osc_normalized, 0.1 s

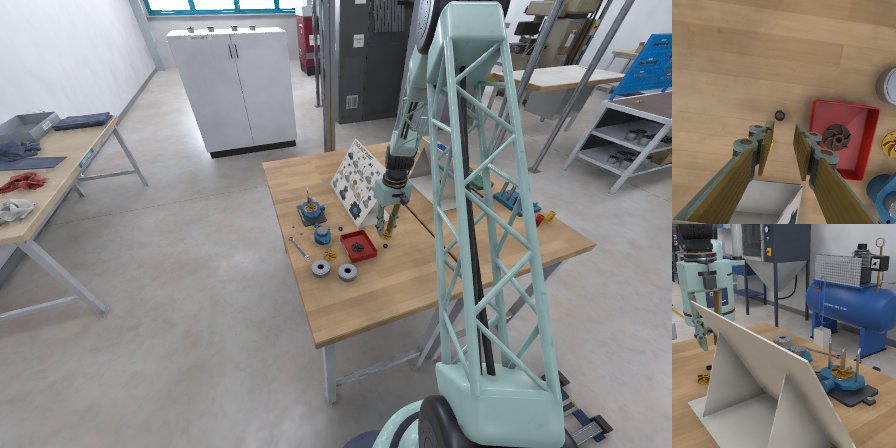R 756 -293 100, 1 1 -100, 1 100 1, 32. Camera 59 182 858, 70 -25 -66, -34 -94 0

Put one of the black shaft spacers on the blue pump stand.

[-0.019, -0.015, -0.087, -0.002, -0.006, 0.008, 0.63]
